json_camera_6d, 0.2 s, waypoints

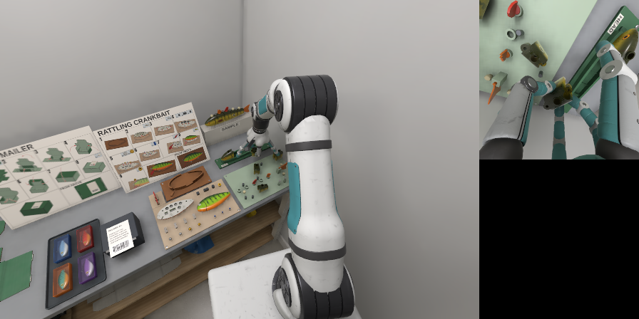R 81 -47 998, -2 55 84, -6 -84 55, 29, tips 0 -23 146, 90 -29 145, 13 19 146, -13 18 146, -100 -32 140. Base. Camera 814, 0 -65 -76
{"arm": {"position": [0.081, -0.047, 0.998], "rotation": [-0.998, 0.039, -0.050, -0.060, -0.836, 0.546], "gripper": 0.029, "thumb": [0.000, -0.023, 0.146], "index": [0.090, -0.029, 0.145], "middle": [0.013, 0.019, 0.146], "ring": [-0.013, 0.018, 0.146], "little": [-0.100, -0.032, 0.140]}, "base": [0.000, 0.000, 0.000]}

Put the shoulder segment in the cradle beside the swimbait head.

{"arm": {"position": [0.074, -0.050, 0.999], "rotation": [-0.962, -0.254, 0.101, 0.268, -0.804, 0.530], "gripper": 0.014, "thumb": [0.000, -0.010, 0.140], "index": [0.090, -0.030, 0.144], "middle": [0.011, 0.009, 0.142], "ring": [-0.009, 0.007, 0.141], "little": [-0.100, -0.032, 0.140]}, "base": [0.000, 0.000, 0.000]}
